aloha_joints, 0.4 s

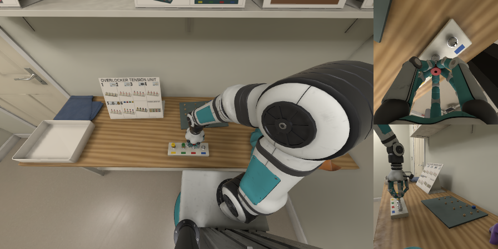R joints -29 5 141 0 33 -141, 348 162 96, 0 0 -100, -98 18 0, 18, tips 0 -16 146, 16 -5 146, 10 13 147, -10 14 146, -16 -5 147. Torso joints 668. Camera 12 191 782, 57 3 -82, 5 -100 0
[-0.508, 0.095, 2.458, 0.005, 0.584, -2.455, 0.11, 0.000, -0.016, 0.146, 0.016, -0.005, 0.146, 0.010, 0.013, 0.147, -0.010, 0.014, 0.146, -0.016, -0.005, 0.147, 0.668]

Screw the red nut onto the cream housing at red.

[-0.506, 0.102, 2.456, 0.008, 0.583, -2.461, 0.02, 0.000, -0.007, 0.141, 0.003, -0.001, 0.139, -0.001, 0.001, 0.138, -0.001, 0.002, 0.138, 0.000, 0.000, 0.138, 0.668]
